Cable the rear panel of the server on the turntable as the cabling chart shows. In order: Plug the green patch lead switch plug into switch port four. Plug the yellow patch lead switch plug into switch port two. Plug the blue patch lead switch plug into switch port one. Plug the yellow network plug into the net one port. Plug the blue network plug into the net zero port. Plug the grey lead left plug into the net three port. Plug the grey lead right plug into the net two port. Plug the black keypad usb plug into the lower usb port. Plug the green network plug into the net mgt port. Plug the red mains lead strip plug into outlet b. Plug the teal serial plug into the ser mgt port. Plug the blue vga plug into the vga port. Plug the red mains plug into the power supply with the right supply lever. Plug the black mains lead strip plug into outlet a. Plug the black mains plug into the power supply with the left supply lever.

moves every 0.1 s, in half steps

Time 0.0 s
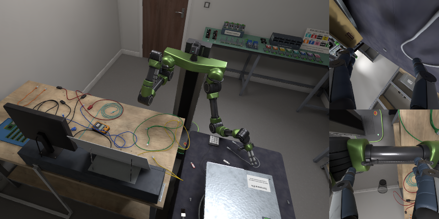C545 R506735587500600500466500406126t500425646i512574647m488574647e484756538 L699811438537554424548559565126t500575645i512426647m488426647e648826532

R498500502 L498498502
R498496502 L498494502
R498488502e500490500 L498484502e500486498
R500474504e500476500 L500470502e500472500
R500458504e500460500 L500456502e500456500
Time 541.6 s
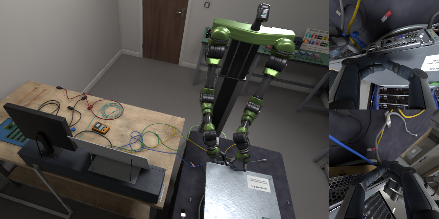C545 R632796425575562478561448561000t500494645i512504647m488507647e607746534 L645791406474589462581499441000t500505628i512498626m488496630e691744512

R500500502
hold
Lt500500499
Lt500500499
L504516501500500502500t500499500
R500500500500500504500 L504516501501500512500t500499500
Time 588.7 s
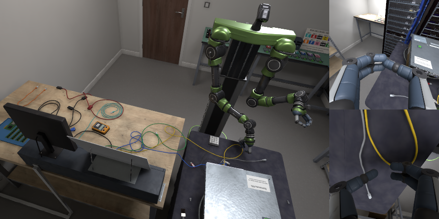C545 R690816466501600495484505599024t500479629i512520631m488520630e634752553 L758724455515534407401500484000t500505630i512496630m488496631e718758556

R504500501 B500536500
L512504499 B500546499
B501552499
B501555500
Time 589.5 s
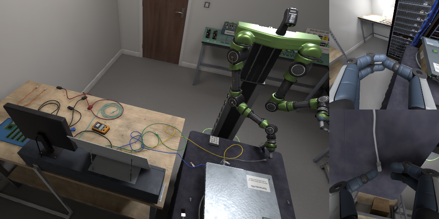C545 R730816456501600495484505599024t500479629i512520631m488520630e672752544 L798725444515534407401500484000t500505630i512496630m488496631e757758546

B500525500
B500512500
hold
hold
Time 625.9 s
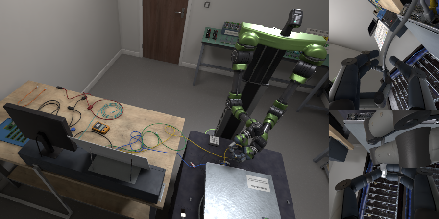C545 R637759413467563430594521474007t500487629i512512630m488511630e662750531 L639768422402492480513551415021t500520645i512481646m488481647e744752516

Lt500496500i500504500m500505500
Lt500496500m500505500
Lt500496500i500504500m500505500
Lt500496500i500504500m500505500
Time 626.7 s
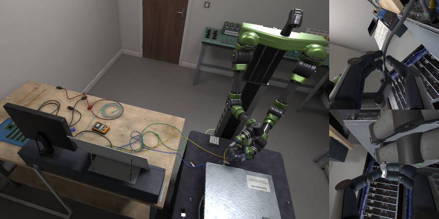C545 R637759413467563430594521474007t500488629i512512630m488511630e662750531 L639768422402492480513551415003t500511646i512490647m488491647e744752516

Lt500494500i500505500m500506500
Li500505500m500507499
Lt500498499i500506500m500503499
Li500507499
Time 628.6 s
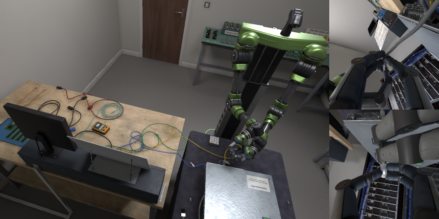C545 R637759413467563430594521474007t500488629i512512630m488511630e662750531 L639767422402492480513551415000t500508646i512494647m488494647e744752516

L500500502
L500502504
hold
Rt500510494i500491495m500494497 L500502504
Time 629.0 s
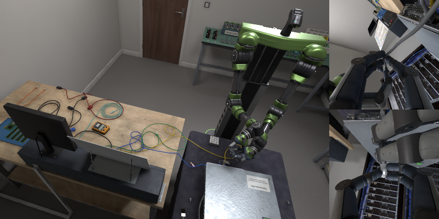C545 R637759413467563430594521474007t500488629i512512630m488511630e662750531 L639768422402492480513551415000t500508646i512494647m488494647e744752516

Rt500511492i500490494m500493496 L500502504
Rt500512492i500489494m500492496
Rt500512492
Ri500489493
hold
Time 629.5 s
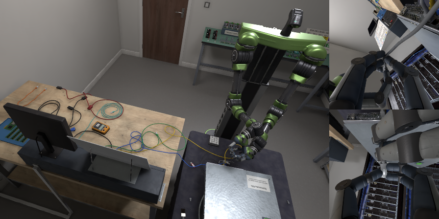C545 R637759413467563430594521474006t500488629i512512630m488511630e662750531 L639768422402492480513551415000t500508646i512494647m488494647e744752516

hold
Rt500506496i500494497m500496498
Rt500501500i500500501m500499500
Rt500499500i500501500m500501500
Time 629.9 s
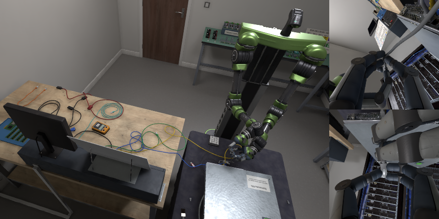C545 R637759413467563430594521474008t500487629i512513631m488511630e662750531 L639768422402492480513551415000t500508646i512494647m488494647e744752516

Rt500497500i500502500m500503500
Rt500496499i500503499m500504499
Rt500493500i500506500m500508500
hold
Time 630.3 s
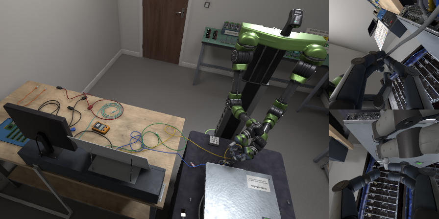C545 R637759413467563430594521474016t500483629i512517631m488516630e662750531 L639768422402492480513551415000t500507645i512495647m488495647e744752516

Rt500496501i500504500
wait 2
Rt500499500
hold
R503496506
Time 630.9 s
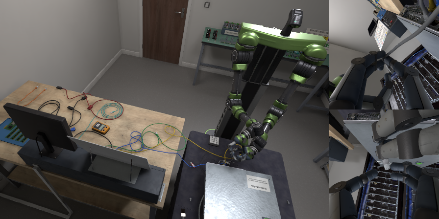C545 R637759413467563430594521474025t500478630i512521631m488520630e662750531 L639768422402492480513551415000t500507645i512495646m488495647e744752516

R505492511
R508484519
R514476529
R519462542
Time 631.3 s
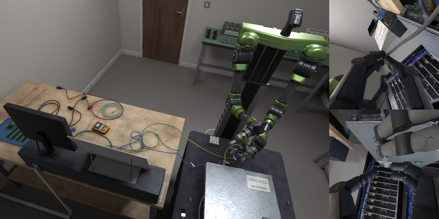C545 R638757416467563430594521475025t500478630i512521631m488520630e662751532 L639768422402492480513551415000t500507645i512495646m488495647e744752516

R529446559
R535434572
R538428582
R533438570
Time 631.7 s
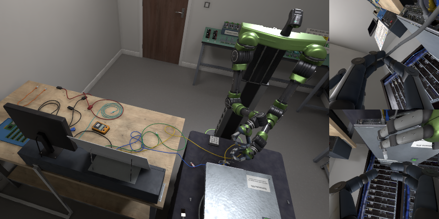C545 R643747427467563430594521475025t500478630i512521631m488520630e664753537 L639768422402492480513551415000t500507645i512495646m488495647e744752516

R520460548
R511480523
hold
hold
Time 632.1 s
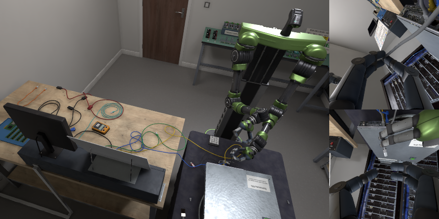C545 R645744431467563430594521475025t500478630i512521631m488520630e664753540 L639768422402492480513551415000t500507645i512495646m488495647e744752516

hold
hold
hold
R479518493509506505500t500505500i500495500m500495500 L510516529507506491500
R453540480519512508500 L519536556518516482500
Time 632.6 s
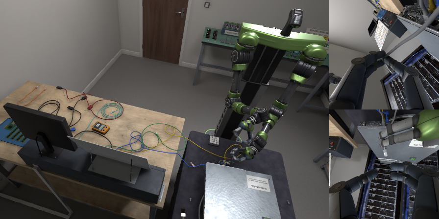C545 R645744430466563431594522474023t500479630i512520631m488519630e664753539 L639769423402493481513552415000t500507645i512495646m488495647e744752517

R425568463533520504500t500505500i500495500 L526550583527526471500
R407588451540524497500t500505500i500495500m500495500 L524554596534534462500
R398602444546524484500t500505500i500495500m500495500 L519548590537538455500
R396608442547520472500t500505500i500495500m500495500 L511540573540536449500
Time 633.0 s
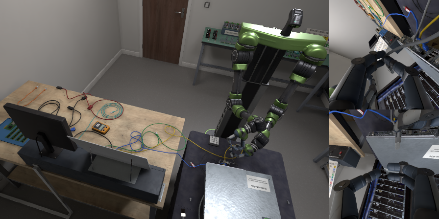C545 R632757424459575448591528469010t500486630i512513631m488513630e662749528 L643777437401513496511563423000t500507645i512495646m488495647e748754521

R394612445545512460500t500505500i500495500m500495500 L508532547541530443500
R397616446541500453500t500505500i500495500m500495500 L505526522543520438500
R399618452532486448500t500505500i500495500m500495500 L504524498546508432500
R409614461524476447500t500504500i500495500m500495500 L505524477546500432500
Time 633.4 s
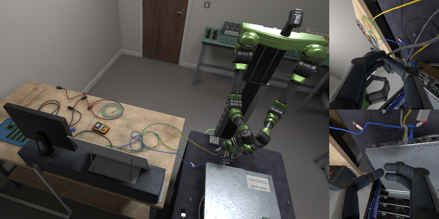C545 R616776415477593470595514471000t500492630i512507631m488507630e653739512 L644784442410542515524574437000t500507645i512495646m488495647e743751514

R432586474513478460500t500503498i500497498m500498499 L501526460534496447500
R460552487t500508495i500494496m500494497 L498530450
R483522496t500512491i500491494m500491494 L498528454
R496508500t500510493i500492496m500492496 L499524462
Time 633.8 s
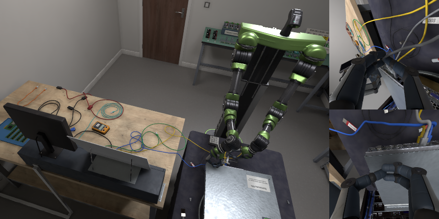C545 R607787411496597475598499481000t500497627i512503629m488503629e645734507 L643789435421558521541575449000t500507645i512495646m488495647e733743502

R502512502t500504498i500496499m500497499 L501514476
R502524502t500500501i500500501m500500501
R502530502t500499502m500501501
R502530502t500499501i500501501
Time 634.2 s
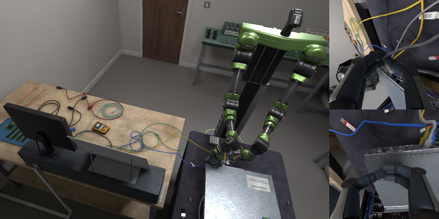C545 R607791411496597474598499481000t500496628i512504630m488504630e645734507 L643791432421558521542575449000t500507645i512495646m488495647e732741499

R502520502t500499500
Ri500500501
hold
Rt500505497i500497500m500496498
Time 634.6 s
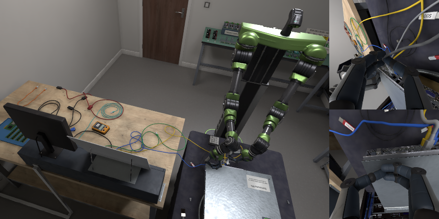C545 R607792411496596474598499481000t500495628i512503628m488504630e645734507 L643791432421558521542575449000t500507645i512495646m488495647e732741499

Rt500510493i500493497m500492495
Rt500512492i500492497m500491494
Rt500509494i500494498m500493495
Rt500507496i500495500m500494497
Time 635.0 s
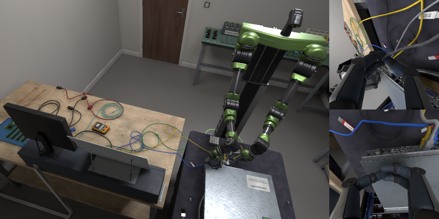C545 R607792410496596474598499481000t500498627i512501627m488502629e645734507 L643791432421558521542575449000t500507645i512495646m488495647e732741499

Rt500506496m500495497
Ri500496500
Rt500505497m500495497
hold
Rt500504498i500497501m500497498
Rt500501500i500500502m500499500
Rt500498501i500503503m500502501
Rt500500499i500501502m500499499
R501510506t500506496i500497500m500495497
Rt500510493i500493498m500491495
Rt500510493m500491495
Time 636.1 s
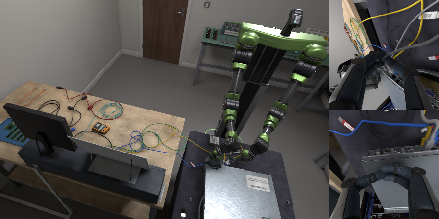C545 R607792411496596474598499481000t500498626i512502627m488502629e645734507 L643791432421558521542575449000t500507645i512495646m488495647e732741499

Rt500508495i500494499m500494496
Rt500506497i500496500m500496497
Rt500505497
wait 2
Rt500504498i500498501m500497498
Rt500501499i500500502m500499499
Rt500498501i500503503m500501500
Ri500502503
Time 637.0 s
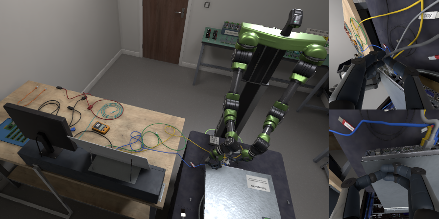C545 R607792411496596474598499481000t500497627i512502627m488503630e645734507 L643791432421558521542575449000t500507645i512495646m488495647e732741499

R503510508t500505497i500497501m500496498 L497500494502502502500
R505514507t500509493i500494498m500492495 L494502483506506503500
Rt500510493i500493498m500492495 L491504475509506505500
Rt500508495i500494499m500493496 L491504473511508507500
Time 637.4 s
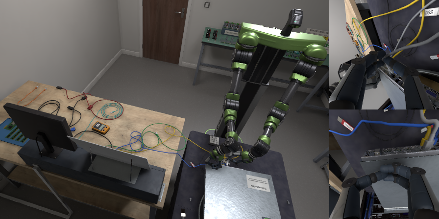C545 R608792410496596474598499481000t500499626i512501625m488502629e645734507 L642791430421556525539577450000t500507645i512495646m488495647e730738495

L491504477509506507500
Ri500496501m500494497 L494502481507506505500
Rt500506497m500495497 L497500488504504503500
hold
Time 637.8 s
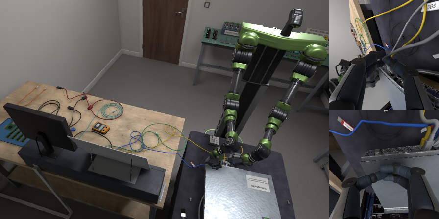C545 R608792410496596474598499481000t500499626i512501626m488502629e645734507 L641792427420553529535580452000t500507645i512495646m488495647e728733489

Rt500505497i500497501m500496497
Rt500504498
hold
Rt500505497
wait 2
L496504502490496497500
L494508501481494494500
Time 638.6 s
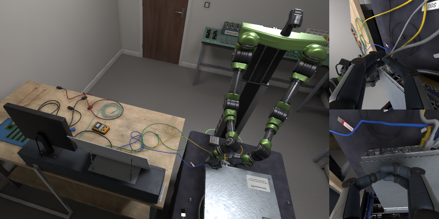C545 R608792411496596474598499481000t500498626i512501626m488502629e645734507 L641792426420553529536580452000t500507645i512495646m488495647e728732489

L494508501481494494500
L496502499
L500500498
L502498498498498498500
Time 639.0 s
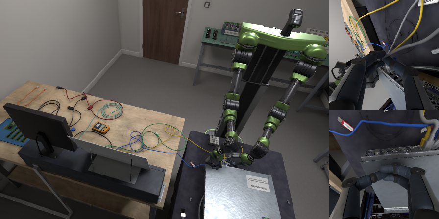C545 R608792411496596474598499481000t500498626i512501626m488502629e645734507 L640793426421557523539575447000t500507645i512495646m488495647e728735492

L502496498
L504494500
L504494500
L506494499
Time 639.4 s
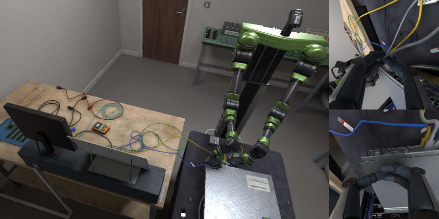C545 R608792411496596474598499481000t500498626i512501626m488502629e645734507 L641793426421557522540575446000t500507645i512495646m488495647e728735492

hold
hold
hold
hold
hold
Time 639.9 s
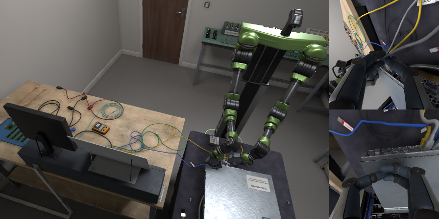C545 R608792411496596474598499481000t500498626i512501626m488502629e645734507 L641792425421557522540575446000t500507645i512495646m488495647e729735493

L502504502492500513500
L504510501481500527500
L504518503474500535500
L504520503470500536500
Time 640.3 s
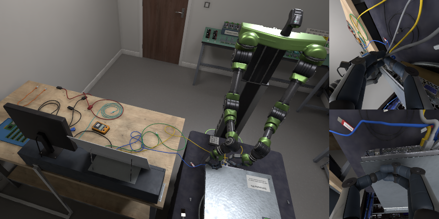C545 R608792411496596474598499481000t500498626i512501626m488502629e645734507 L641794425414549517530574439000t500507645i512495646m488495647e732739496

L502520502470498532500
L500520502471496528500
L498514500475494511500
L496506502483492492500
